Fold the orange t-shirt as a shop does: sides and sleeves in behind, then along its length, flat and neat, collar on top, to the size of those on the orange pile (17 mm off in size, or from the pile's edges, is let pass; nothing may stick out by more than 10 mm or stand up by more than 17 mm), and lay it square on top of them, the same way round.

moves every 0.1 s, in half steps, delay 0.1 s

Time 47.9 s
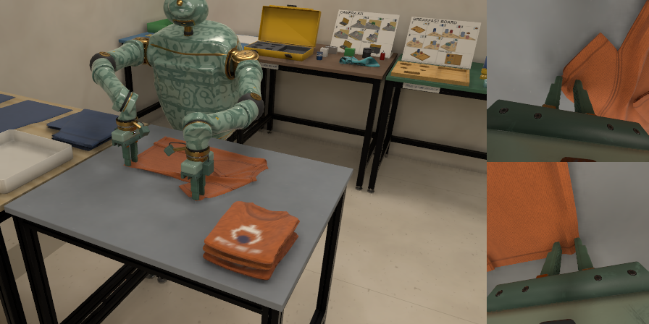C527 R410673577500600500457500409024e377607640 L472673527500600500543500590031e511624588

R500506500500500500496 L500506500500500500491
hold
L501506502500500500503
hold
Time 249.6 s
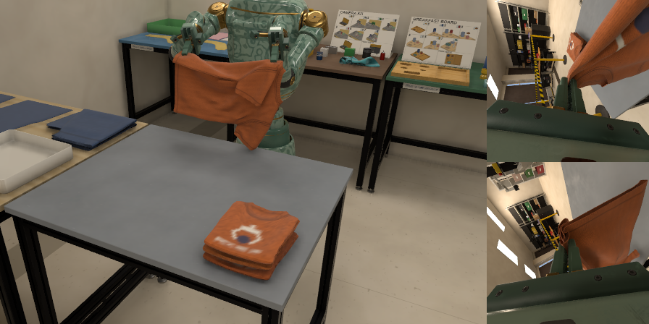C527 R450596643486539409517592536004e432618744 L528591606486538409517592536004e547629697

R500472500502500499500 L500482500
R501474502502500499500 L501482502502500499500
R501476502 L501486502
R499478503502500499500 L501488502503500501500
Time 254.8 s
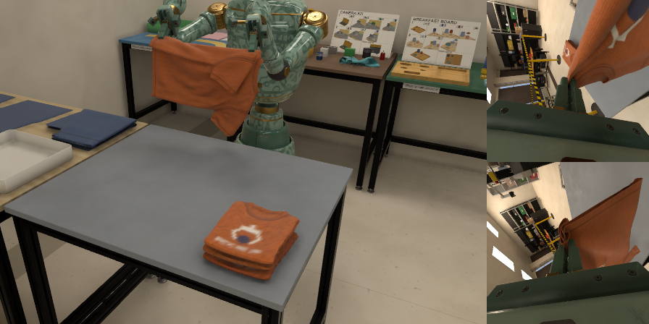C527 R429584647488545412520588543004e420610745 L510584610488546412520588543004e540620690

B513503500
B514503500
B515503500
B516504500
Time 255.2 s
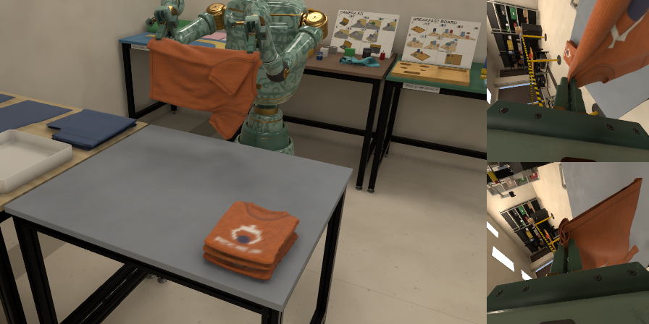C527 R427584642488545412520588543004e419610739 L508584604488546412520588543004e539620685

B517504500
B518504500
B519504500
B520504500
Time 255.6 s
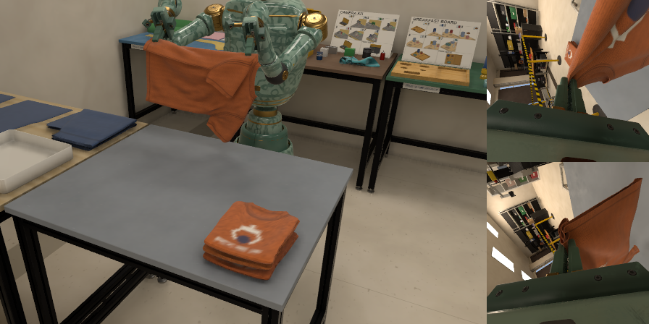C527 R426584634488545412520588543004e417610732 L507584596488546412520588543004e537620677

B520505500
B521505500
B522505500
B522505500
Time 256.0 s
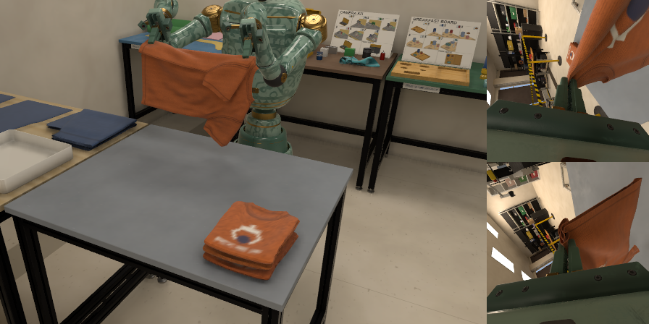C527 R424584624488545412520588543004e415610720 L505584586488546412520588543004e535620666

B522505500
B523505500
B524505500
B523505500
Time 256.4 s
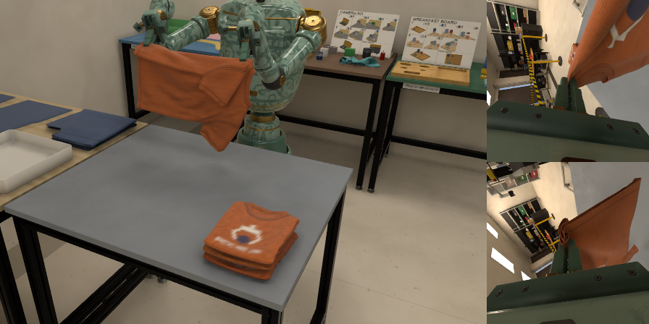C527 R421584614488545412520588543004e412610710 L502584576488546412520588543004e533620655

B523505500
B524506500
B523506500
B523505500
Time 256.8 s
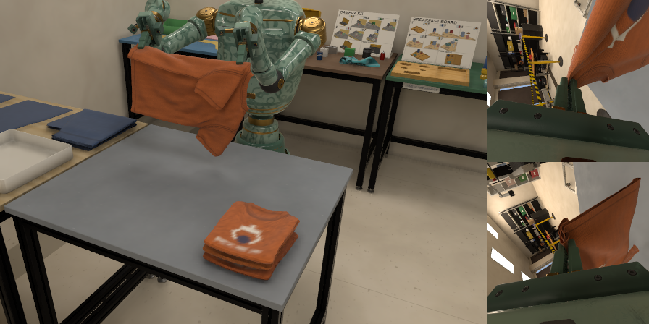C527 R419584605488545412520588543004e411610702 L500584567488546412520588543004e531620647

B523505500
B523505500
B523505500
B521505500
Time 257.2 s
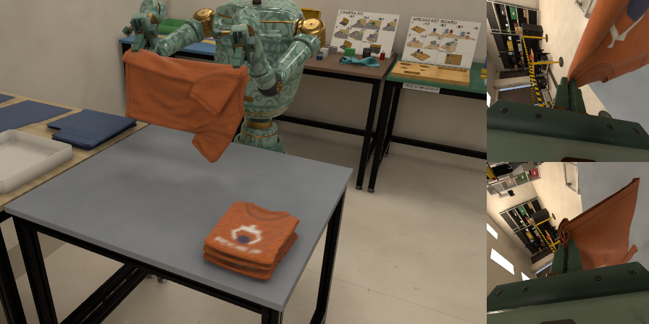C527 R417584594488545412520588543004e408610692 L498584557488546412520588543004e529620637

B521505500
B521505500
B520504500
B519504500
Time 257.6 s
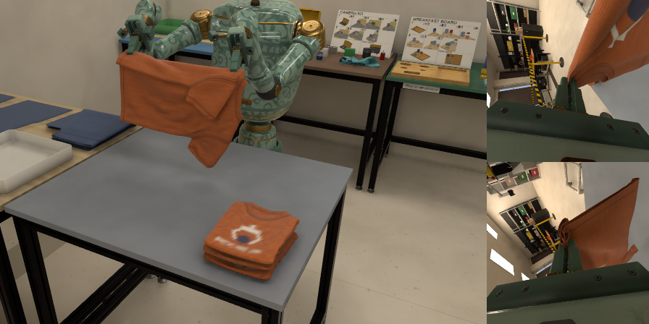C527 R415584585488545412520588543004e407610682 L496584547488546412520588543004e527620628

B519504500
B518504500
B517504500
B516504500
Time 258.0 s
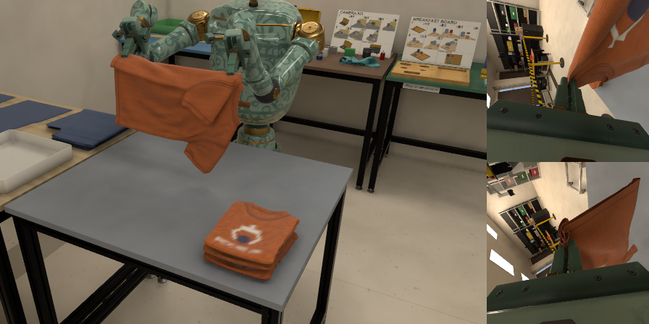C527 R413584576488545412520588543004e405610674 L494584539488546412520588543004e525620619

B514503500
B513503499
B513503500
B512503500
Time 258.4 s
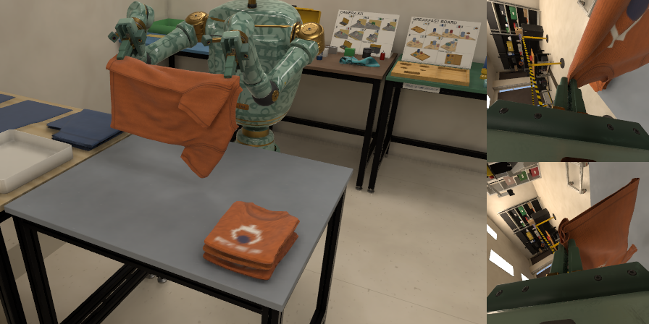C527 R412584570488545412520588543004e403610668 L493584532488546412520588543004e523620613

B510502500
B509502500
B508502500
B506501500
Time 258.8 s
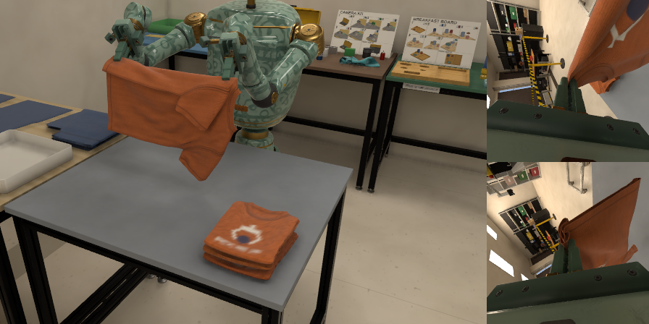C527 R411584565488545412520588543004e402610663 L492584527488546412520588543004e522620608

B505501500
B504501500
hold
hold
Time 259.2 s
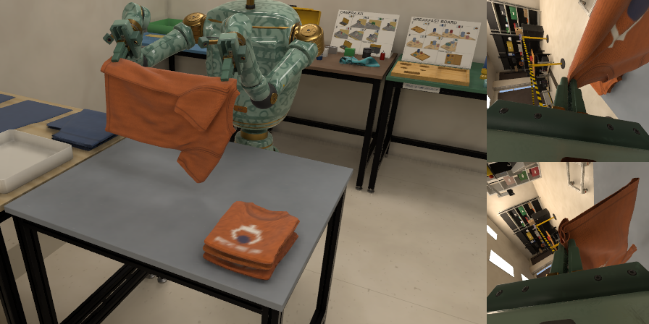C527 R410584563488545412520588543004e402610660 L491584525488546412520588543004e522620606

hold
hold
hold
hold
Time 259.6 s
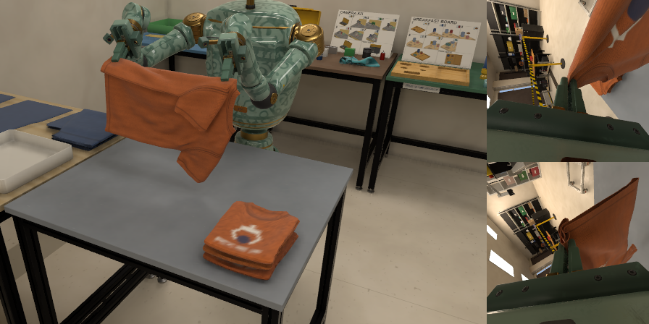C527 R410584563488545412520588543004e402610660 L491584525488546412520588543004e522620606

hold
hold
hold
hold
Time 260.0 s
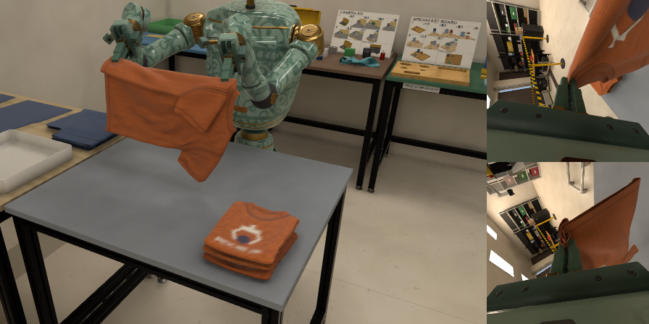C527 R410584563488545412520588543004e402610660 L491584525488546412520588543004e522620606

hold
hold
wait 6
R496498491502500499500 L497498492
R491500482503500498500 L493500481503500501500
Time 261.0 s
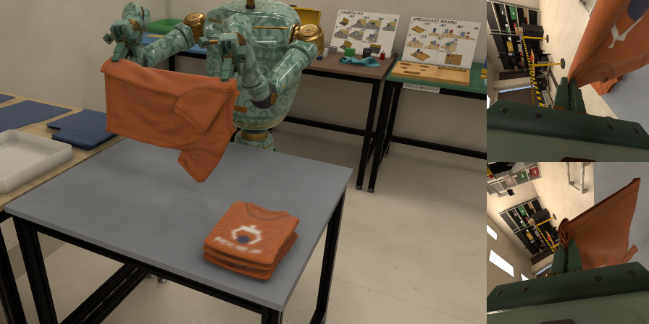C527 R410584563488545412520588543004e402610660 L491584525488546412520588543004e522620606

R490502478 L492500477
R490502480503500501500 L491500479502500499500
R491500482504500500500 L493502481503500498500
R491500482503500498500 L493502481504500500500
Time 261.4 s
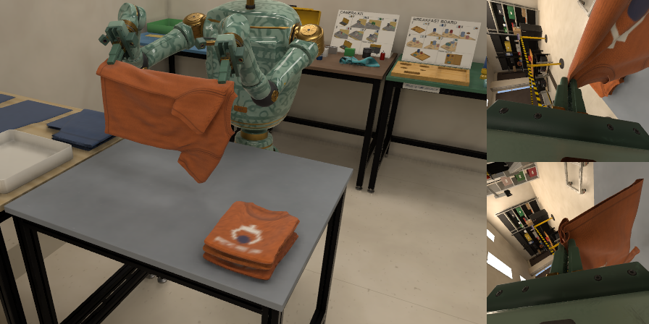C527 R408585558488548413521587545004e403608658 L489585520489548413521587545004e522616603

R491504482503500498500 L494502483504500500500
R492506484503500498500 L493504485503500498500
R494504487503500498500 L494506487503500498500
R493506490503500498500 L494510487
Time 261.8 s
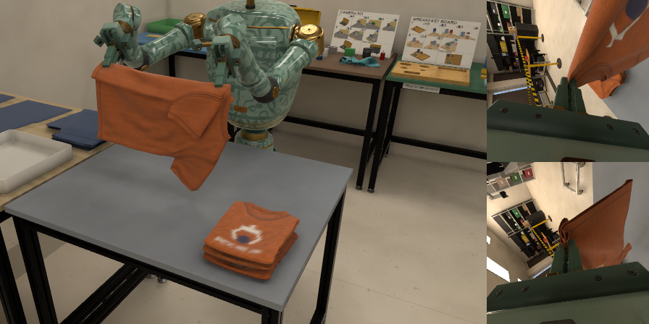C527 R406586554489551414522585548004e405605655 L487586516489550414522585548004e522613601

R495514489503500498500 L497514488504502500500
R495522489504500500500 L497520488
R493526490504502500500 L496526491503500498500
R496530493503502498500 L496530493505500497500
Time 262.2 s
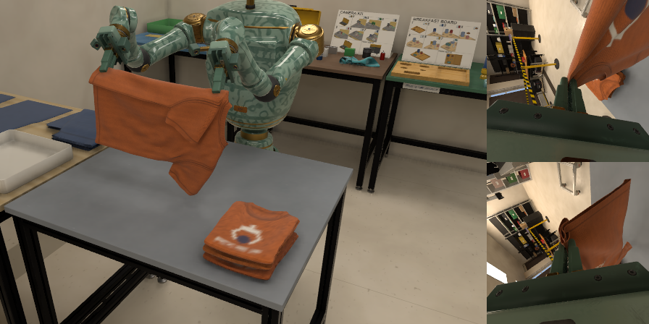C527 R405589551490553416523583550004e406604654 L486589513489553416523584550004e523612600

R498534497503500498500 L498530497
R501534502503500498500 L501534502504500500500
R504536509504500500500 L507538510506500498500
R506540517506500498500 L508540516505500497500
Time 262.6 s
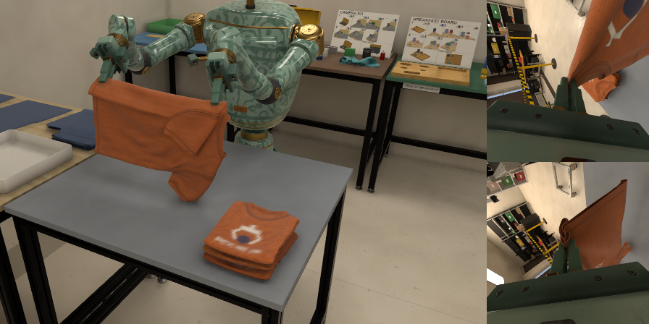C527 R404598550490556418525581553004e406608655 L486598512490556418524581553004e524616601

R511542524505500497500 L511542524503498498500
R514544529505500497500 L511544528503498498500
R513544532506500498500 L513546532505500497500
R513546532506500498500 L516546532508500497500
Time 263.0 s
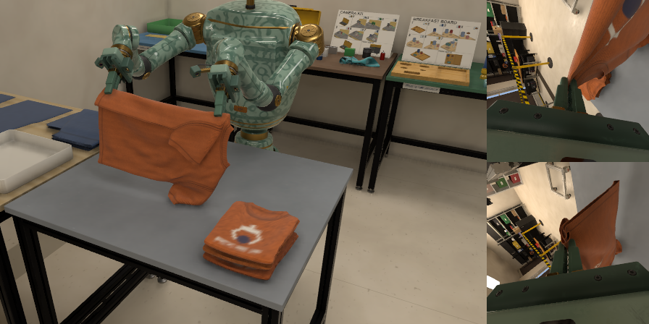C527 R406606554491559420526579555004e405614659 L488606516491558419525580555004e525622605

R515544531505500497500 L515544531508500497500
R515542531505498497500 L515542531505500497500
R516542532507498496500 L516542532505500497500
R515542533508500497500 L516542532508498497500
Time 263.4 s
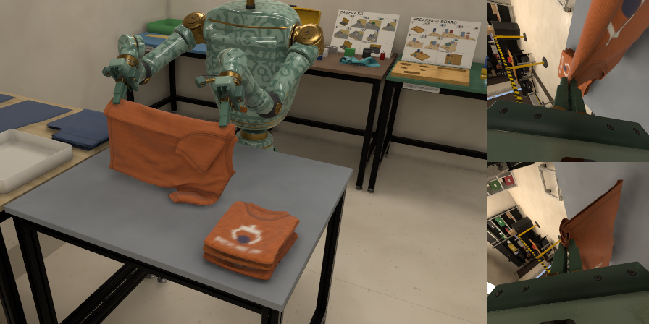C527 R409617561492562422527577558004e404620665 L491616523492562422527577558004e527631611

R516542535508500497500 L516544535508498497500
R517542537508500497500 L515542538507500496500
R518540539508500497500e501528531 L518540539507500496500
R519540540507500496500e502530529 L519540540508500497500
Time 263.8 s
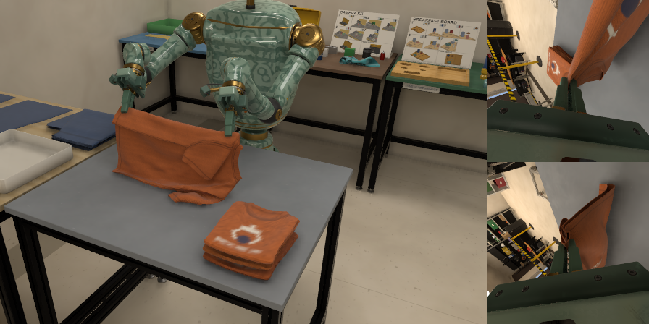C527 R412626569494566425529573562004e402626671 L494626531494566425529573562004e528638618

R519540540507500496500 L519540540508500497500
R517540541508500497500 L519540540507500496500
R517540541508500497500 L519538540507500496500
R520538542508500497500 L519538540508498497500e523526528
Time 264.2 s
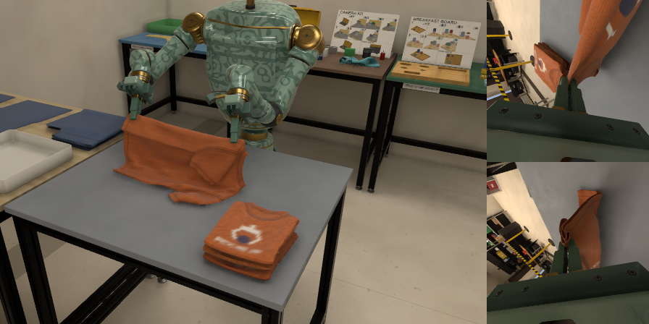C527 R416635577495570429531569566004e402631678 L499635540495570428531569565004e530645626

R519536540506500498500 L519538540508498497500e533526522
R519538540505500497500 L520538542508500497500
R519538540507500496500 L520536542508500497500
R520536542508500497500 L517536541505500497500
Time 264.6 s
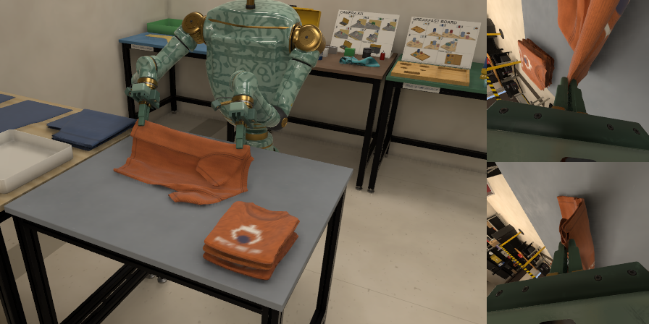C527 R421645588497573432532565569004e402636688 L503645550497574432532565569004e536652634

R520536542506500498500 L520538542505500497500
R518536543505500497500 L521536544507500496500
R519534545507500496500 L520534542507500496500e524518534
R519534545508498497500 L520534542506500498500e538518526
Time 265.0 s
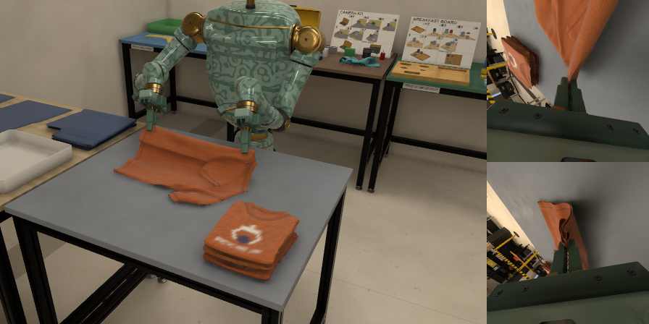C527 R425652596498576435533562571004e402638694 L507652558498576435533562571004e540656641

R522532541506498498500 L520532542506500498500e536518527
R519530540505500497500 L520530542506500498500
R516528540 L518528539505500497500
R517524537504500500500 L514524536505500497500
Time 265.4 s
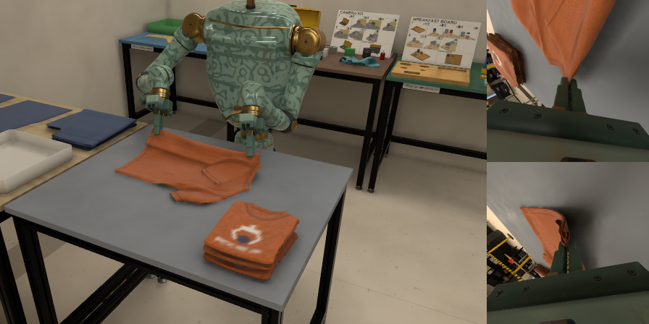C527 R429660605500579438534558574004e402641702 L511660567499578438534558574004e547659648

R517522534504500500500 L515522533
R515520531503500498500 L515520531503500498500
R513516527503500498500 L514516529503500498500
R513514527503500498500e507506522 L513516527e524504518
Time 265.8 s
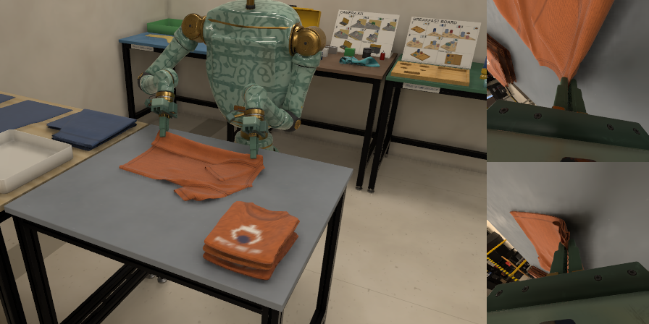C527 R433665612501580440535556575004e403642708 L515665574501580440535556575004e552661655

R512514526504500500500 L512514526504500500500e526504514
R511512524 L514512525e518502517
R510512522502500499500 L511512524
R510510522 L509510521502500499500
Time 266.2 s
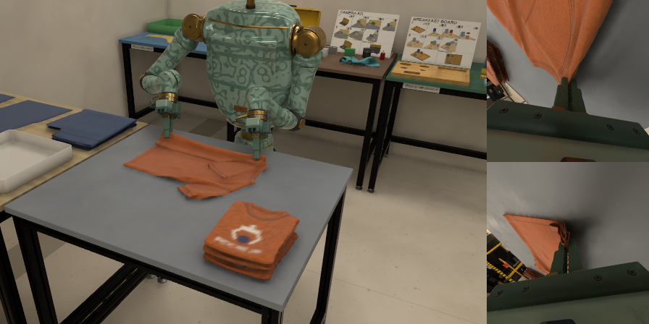C527 R435668618501581442535554577004e404643712 L517668580501581442535554576004e557662659

R509508521502500499500 L509508521
R509506518 L509506518
R505502511 L507504510502500499500
hold
